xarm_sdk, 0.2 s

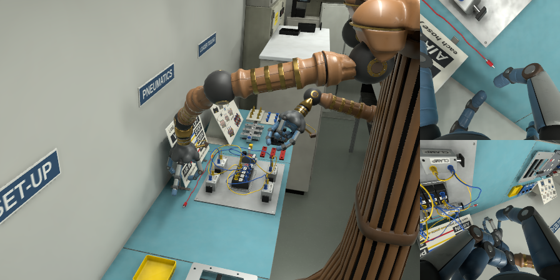R 359 -125 292, 48 59 -65, 41 51 76, 0, tips 0 32 135, 30 0 179, 0 -24 87, -30 0 179. L 724 38 145, -2 0 -100, -100 -1 2, 26, tips 0 23 163, 144 0 160, 0 -23 163, -145 0 159. Base. Camera 252 1447 1071, 22 -87 -44, -97 -26 2
right.set_servo_cartesian([359.5, -125.3, 292.5, 130.7, 0.2, 140.9])
right.set_gripper_position(0)
right.move_thumb(0.0, 31.6, 135.2)
right.move_index(29.8, 0.1, 178.9)
right.move_middle(0.0, -23.5, 86.7)
right.move_ring(-29.8, 0.1, 178.9)
left.set_servo_cartesian([723.7, 38.4, 145.0, 179.0, 0.0, -89.7])
left.set_gripper_position(114)
left.move_thumb(0.0, 22.8, 162.9)
left.move_index(143.8, 0.0, 159.6)
left.move_middle(0.1, -23.0, 162.7)
left.move_ring(-145.0, 0.1, 158.5)
base.move(0.0, 0.0, 0.0)

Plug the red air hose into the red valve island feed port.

right.set_servo_cartesian([368.2, -71.8, 290.9, 131.2, 0.3, 138.9])
right.move_thumb(0.0, 41.2, 109.1)
right.move_index(29.4, 0.1, 178.9)
right.move_middle(0.0, -21.8, 101.5)
right.move_ring(-30.1, 0.1, 178.8)
left.set_servo_cartesian([724.5, 39.2, 97.0, 179.8, 0.1, -89.9])
left.move_thumb(0.0, 22.3, 163.3)
left.move_index(146.9, 0.0, 156.6)
left.move_middle(0.1, -22.6, 162.1)
left.move_ring(-146.7, 0.2, 157.5)
base.move(-0.1, 0.0, 0.0)
